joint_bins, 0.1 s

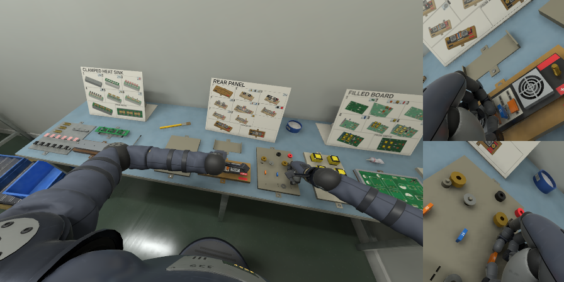R joints 43 64 -73 111 29 -51 61, 498 -285 815, 0 0 -100, 100 6 0, 7, tips 17 31 106, 18 62 108, 6 43 74, -10 40 66, -21 39 60. L joints 56 28 -88 112 20 -85 87, 473 37 839, 1 -1 -100, -100 -1 -1, 0, tips 18 -38 105, 19 -55 106, 6 -43 74, -10 -40 66, -22 -39 60. Torso joints 719. Base. Camera 124 15 1427, 64 13 -75, 19 -98 0

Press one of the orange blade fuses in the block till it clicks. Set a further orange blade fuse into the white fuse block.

128 128 128 128 128 128 128 9 128 128 128 128 128 128 128 128 128 128 128 128 128 128 128 129 128 129 129 129 127 128 0 128 126 127 128 129 127 128 128 127 128 128 127 128 128 127 128 128 128 128
